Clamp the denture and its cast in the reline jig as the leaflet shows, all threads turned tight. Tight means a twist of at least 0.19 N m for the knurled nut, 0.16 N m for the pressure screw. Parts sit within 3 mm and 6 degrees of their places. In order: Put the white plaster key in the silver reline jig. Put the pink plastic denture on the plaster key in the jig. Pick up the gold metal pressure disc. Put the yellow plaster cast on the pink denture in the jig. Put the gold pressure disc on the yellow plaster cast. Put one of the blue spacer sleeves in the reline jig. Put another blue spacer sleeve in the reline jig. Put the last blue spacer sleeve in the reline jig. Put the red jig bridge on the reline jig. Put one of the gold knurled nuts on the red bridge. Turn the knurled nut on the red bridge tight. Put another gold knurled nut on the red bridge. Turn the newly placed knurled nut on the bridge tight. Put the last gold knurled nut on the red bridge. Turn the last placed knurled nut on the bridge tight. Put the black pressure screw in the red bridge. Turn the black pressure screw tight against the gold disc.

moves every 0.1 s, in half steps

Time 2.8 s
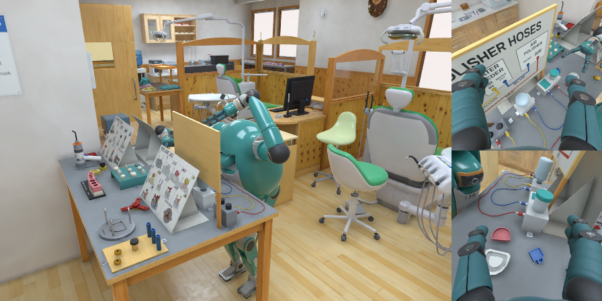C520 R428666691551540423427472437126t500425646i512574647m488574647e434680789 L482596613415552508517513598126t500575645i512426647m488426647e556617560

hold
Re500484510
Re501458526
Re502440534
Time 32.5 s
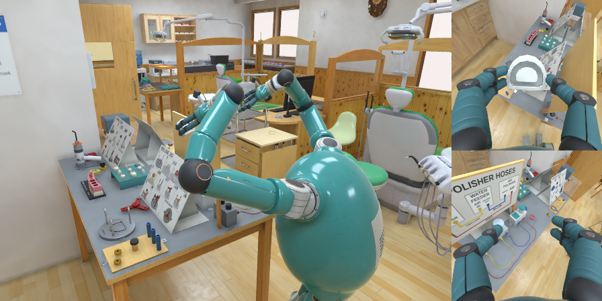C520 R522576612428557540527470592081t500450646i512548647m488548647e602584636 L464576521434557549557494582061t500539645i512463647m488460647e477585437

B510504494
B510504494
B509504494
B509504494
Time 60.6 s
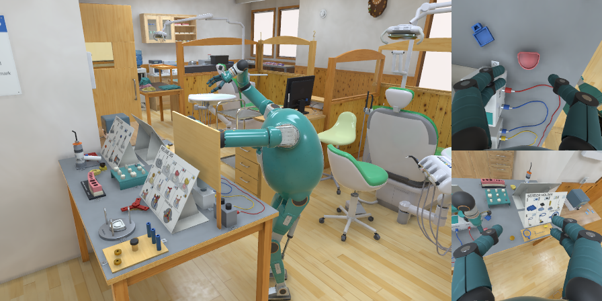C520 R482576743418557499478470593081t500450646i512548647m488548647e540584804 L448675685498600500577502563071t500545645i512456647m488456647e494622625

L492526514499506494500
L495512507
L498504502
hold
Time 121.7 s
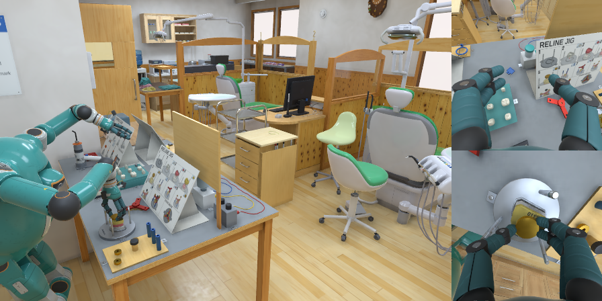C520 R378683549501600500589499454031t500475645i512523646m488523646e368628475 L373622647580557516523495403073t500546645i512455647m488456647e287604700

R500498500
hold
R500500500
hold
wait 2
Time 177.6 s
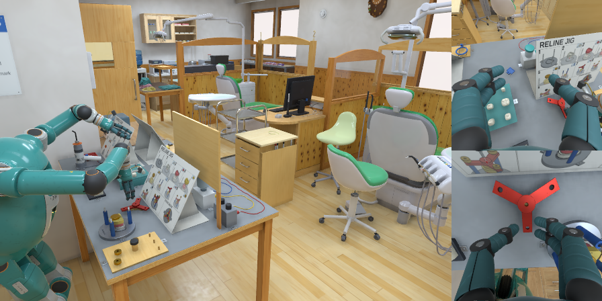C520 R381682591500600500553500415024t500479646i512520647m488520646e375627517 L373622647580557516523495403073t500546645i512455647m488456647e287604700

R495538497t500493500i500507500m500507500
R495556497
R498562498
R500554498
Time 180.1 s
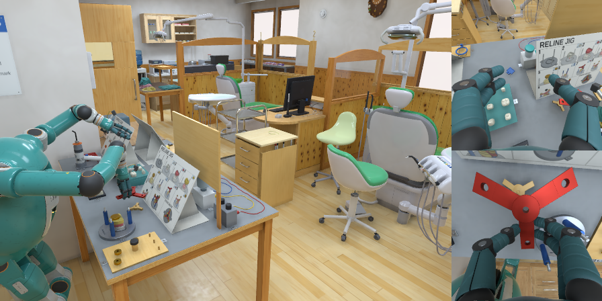C520 R380677583500600501562500422018t500482646i512518647m488517646e376625509 L373622647580557516523495403073t500546645i512455647m488456647e287604700

R490442414498464500500e495462420
R488448413498464500500
R488448413498464500500
R490452410498464502500
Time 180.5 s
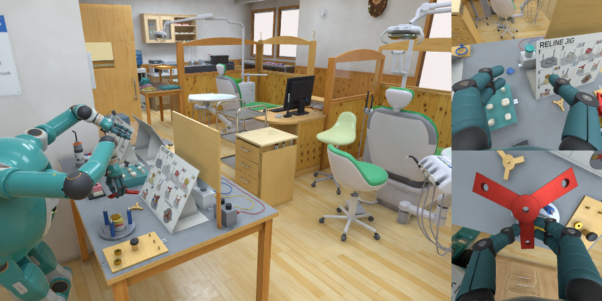C520 R377663562501600501583500444018t500482646i512518647m488517646e373618491 L373622647580557516523495403073t500546645i512455647m488456647e287604700

R490460410498464502500
R490484412498464500500
R489512421498466500500
R494542444498476502500
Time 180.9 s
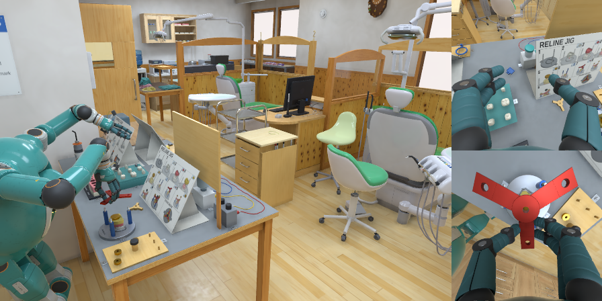C520 R375661546500600500594500465018t500482646i512518647m488517646e367616473 L373622647580557516523495403073t500546645i512455647m488456647e287604700

R497556472500488500500
R498546490500496500500
R500528498
R500514500
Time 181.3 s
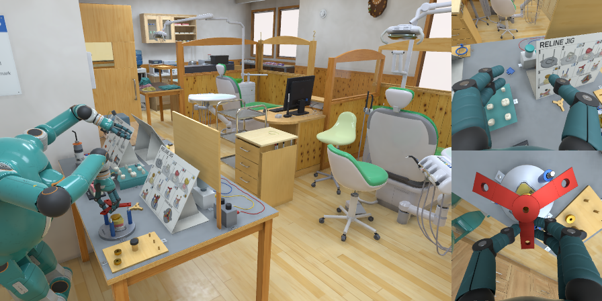C520 R375671542500600500595500470018t500482646i512518647m488517646e364620468 L373622647580557516523495403073t500546645i512455647m488456647e287604700

R500506500
R500502500500500500500
hold
hold
hold
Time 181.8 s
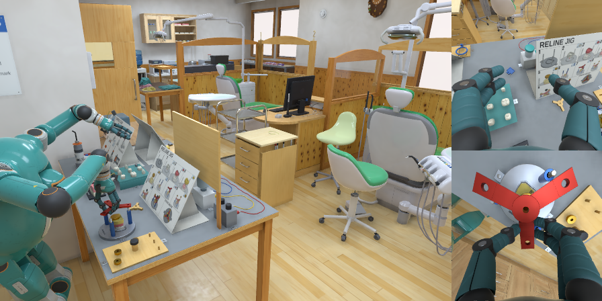C520 R375671542500600500595500470018t500482646i512518647m488517646e364621468 L373622647580557516523495403073t500546645i512455647m488456647e287604700

R504502499502488500500
R510504498504474499500
R515506495504462499500
R515508495506456499500
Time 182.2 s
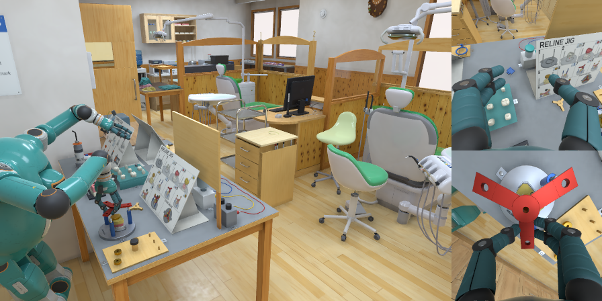C520 R377672541500600502599500487018t500482646i512518647m488517646e364621467 L373622647580557516523495403073t500546645i512455647m488456647e287604700

R511510496506466497500
R508512497504482497500
R502508500500492500500
hold
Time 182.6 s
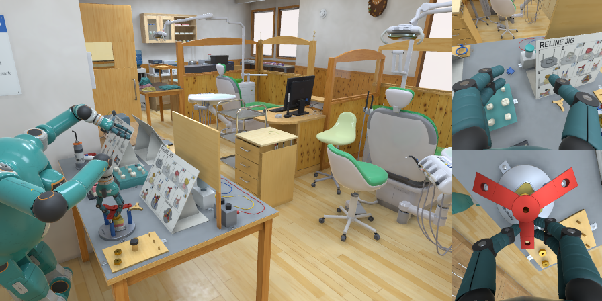C520 R378675541500600505600500504018t500482646i512518647m488517646e363623465 L373622647580557516523495403073t500546645i512455647m488456647e287604700

hold
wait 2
R500502500
R500506500
R500510498
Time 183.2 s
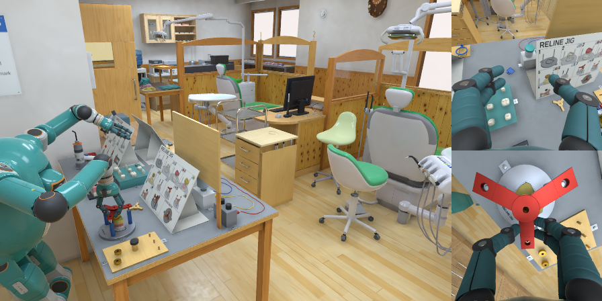C520 R378675541500600505600500504018t500482646i512518647m488517646e363623465 L373622647580557516524495403073t500546645i512455647m488456647e287604700

R500510498
R500508500
R500508500
hold
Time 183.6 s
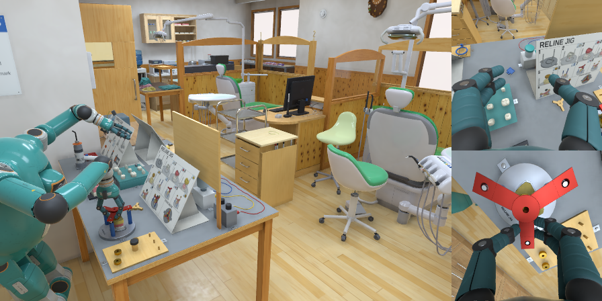C520 R378677541500600505600500504018t500482646i512518647m488517646e363624465 L373622647580557516524495403073t500546645i512455647m488456647e287604700

hold
hold
R500500500
R500504500
R500508500
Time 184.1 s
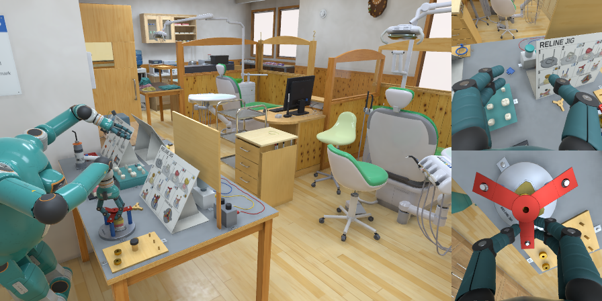C520 R378678541500600505600500504018t500482646i512518647m488517646e363624465 L373622647580557516523495403073t500546645i512455647m488456647e287604700

R500510500
R500508500
R498508500
R498506500
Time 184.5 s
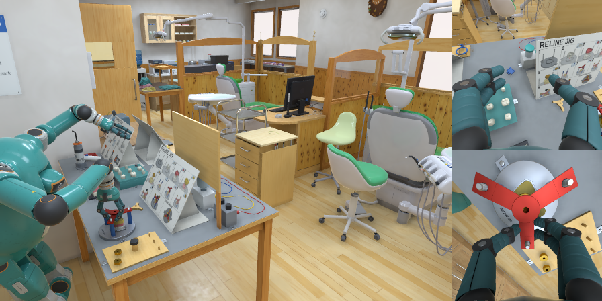C520 R378680540500600505600500504018t500482646i512518647m488517646e362625465 L373622647580557516523495403073t500546645i512455647m488456647e287604700

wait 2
R500502500t500511496i500491497m500492497
Rt500499500i500499500m500499500
Rt500498500i500501500m500501500
Rt500497500i500503500m500503500
Rt500497500i500504500m500504500
Rt500494500i500507500m500507500
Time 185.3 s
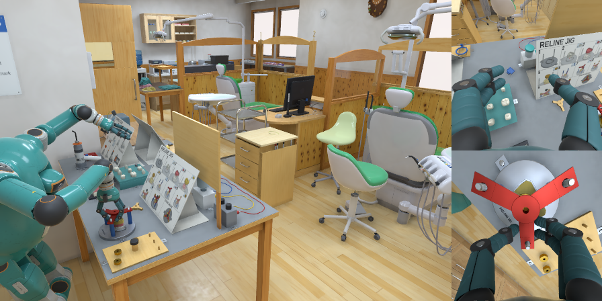C520 R378681540500600505600500504024t500479646i512521647m488520646e362626465 L373622647580557516524495403073t500546645i512455647m488456647e287604700

Ri500505500m500505500
Rm500503500
hold
hold
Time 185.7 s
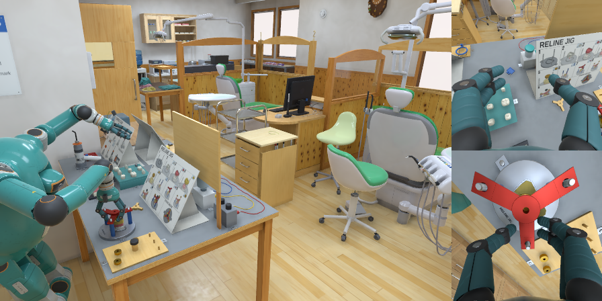C520 R378681540500600505600500504034t500474646i512525647m488525647e362626465 L373622647580557516523495403073t500546645i512455647m488456647e287604700

R500488500
R500468500
R509450494500490500500
R525440483498472498500
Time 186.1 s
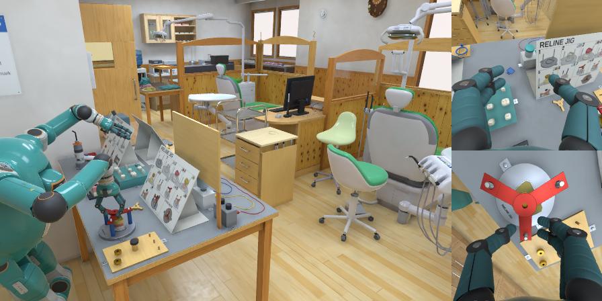C520 R380673540500600505600499510034t500474646i512525647m488525647e362623465 L373622647580557516523495403073t500546645i512455647m488456647e287604700

R542460472498450498500
R556500463496432499500e492492489
R563530458493424497500
R565540457493420497500
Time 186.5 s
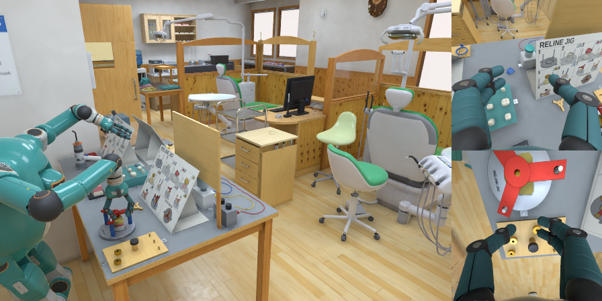C520 R390672533500600503587499550034t500474646i512525647m488525647e361621463 L373622647580557516523495403073t500546645i512455647m488456647e287604700

R560540461496424499500
R551532466496436499500
R538524475496452499500
R525518483498468498500
